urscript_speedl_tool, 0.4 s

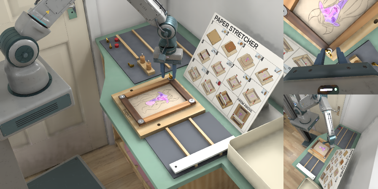R 45 1002 1305, 0 100 0, -98 0 22, 34. Base. Camera 1065, -4 64 76, 100 7 0

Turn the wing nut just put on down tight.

speedl(in_tool([-0.014, 0.069, 0.001, 0.00, 0.00, 0.00]), a=5)
rq_move(176)
set_base([0.000, 0.000, -0.003])
